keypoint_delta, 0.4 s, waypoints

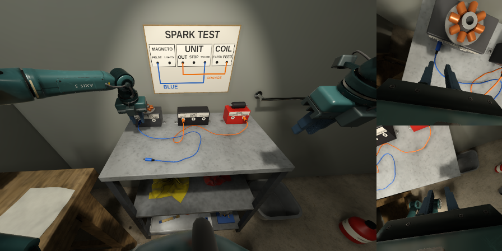R 302 201 257, 0 94 34, 100 0 0, 27. L -232 328 483, -5 96 26, 99 0 17, 27. Camera 417, 0 59 80, 100 0 0

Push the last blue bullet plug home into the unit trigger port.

R500500500 L542501451460497514477497474
